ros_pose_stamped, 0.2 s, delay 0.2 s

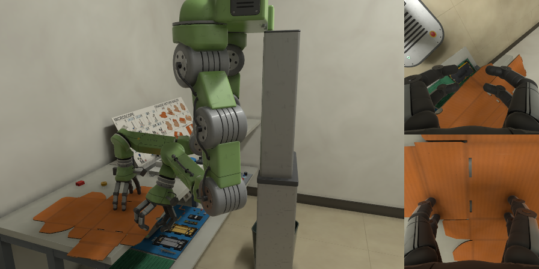R 478 -92 15, 1 0 -100, -4 100 0, 126, tips 19 -74 146, 18 75 146, -18 75 146, -18 -74 146. L 277 130 31, 23 33 -92, 61 69 40, 44, tips 18 30 131, 18 -30 131, -18 -30 131, -18 30 131. Base. Camera -128 992 596, 25 -94 -25, -97 -25 -2
right_pose: {position: {x: 0.4783, y: -0.0918, z: 0.0145}, orientation: {x: -0.021, y: 1.000, z: 0.000, w: 0.003}}
right_gripper: {position: 0.1261}
right_thumb: {thumb_x: 0.0185, thumb_y: -0.0744, thumb_z: 0.1462}
right_index: {index_x: 0.0184, index_y: 0.0750, index_z: 0.1461}
right_middle: {middle_x: -0.0184, middle_y: 0.0747, middle_z: 0.1463}
right_ring: {ring_x: -0.0184, ring_y: -0.0745, ring_z: 0.1460}
left_pose: {position: {x: 0.2773, y: 0.1296, z: 0.0313}, orientation: {x: 0.343, y: 0.917, z: 0.197, w: 0.050}}
left_gripper: {position: 0.0440}
left_thumb: {thumb_x: 0.0184, thumb_y: 0.0302, thumb_z: 0.1306}
left_index: {index_x: 0.0184, index_y: -0.0298, index_z: 0.1306}
left_middle: {middle_x: -0.0184, middle_y: -0.0298, middle_z: 0.1306}
left_ring: {ring_x: -0.0184, ring_y: 0.0299, ring_z: 0.1306}
base: {forward: 0.0000, left: 0.0000, turn_left: 0.000}

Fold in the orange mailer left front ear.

right_pose: {position: {x: 0.4751, y: -0.0918, z: 0.0103}, orientation: {x: -0.022, y: 1.000, z: -0.001, w: -0.001}}
right_gripper: {position: 0.1184}
right_thumb: {thumb_x: 0.0186, thumb_y: -0.0714, thumb_z: 0.1470}
right_index: {index_x: 0.0184, index_y: 0.0721, index_z: 0.1472}
right_middle: {middle_x: -0.0184, middle_y: 0.0736, middle_z: 0.1467}
right_ring: {ring_x: -0.0184, ring_y: -0.0714, ring_z: 0.1477}
left_pose: {position: {x: 0.2779, y: 0.1294, z: 0.0305}, orientation: {x: 0.343, y: 0.917, z: 0.197, w: 0.050}}
left_gripper: {position: 0.0444}
left_thumb: {thumb_x: 0.0184, thumb_y: 0.0295, thumb_z: 0.1311}
left_index: {index_x: 0.0184, index_y: -0.0303, index_z: 0.1309}
left_middle: {middle_x: -0.0184, middle_y: -0.0303, middle_z: 0.1309}
left_ring: {ring_x: -0.0184, ring_y: 0.0303, ring_z: 0.1308}
base: {forward: 0.0001, left: 0.0002, turn_left: 0.000}
